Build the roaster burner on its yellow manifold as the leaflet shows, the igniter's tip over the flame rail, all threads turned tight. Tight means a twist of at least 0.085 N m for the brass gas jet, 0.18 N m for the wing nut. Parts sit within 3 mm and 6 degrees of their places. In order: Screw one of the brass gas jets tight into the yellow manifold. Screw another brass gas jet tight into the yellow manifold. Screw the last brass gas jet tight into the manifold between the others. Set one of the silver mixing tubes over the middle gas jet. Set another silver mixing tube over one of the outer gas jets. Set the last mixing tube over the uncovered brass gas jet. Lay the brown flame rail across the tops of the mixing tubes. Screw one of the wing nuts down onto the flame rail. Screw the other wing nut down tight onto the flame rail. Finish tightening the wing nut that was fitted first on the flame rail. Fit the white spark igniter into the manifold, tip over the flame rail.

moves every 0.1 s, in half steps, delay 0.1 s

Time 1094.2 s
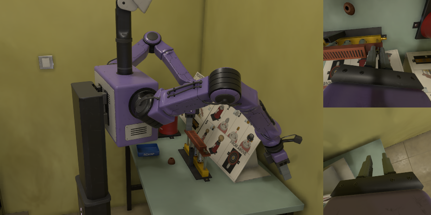C521 R624674517545590502504500400030e548571477 L538673619500600500522500598013e490573671

hold
hold
hold
hold
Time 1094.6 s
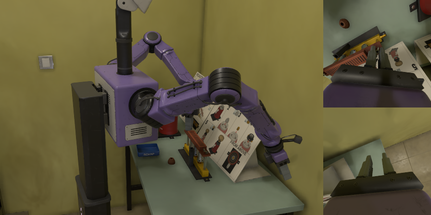C521 R624674517545590502504500400030e548571477 L538673619500600500541500591013e490573671

L499500502500500500516
hold
hold
L500500500
L500492500500492500500
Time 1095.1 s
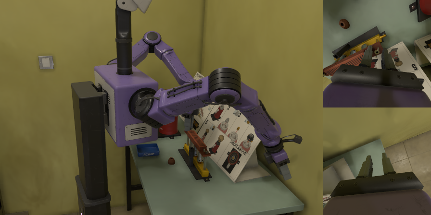C521 R624674517545589502504500400030e548571477 L537673619500600500541500591029e490573671

L500474500500476500500
L500466500500446500500
L500474500500408500500
L498490499500378500500e496488495
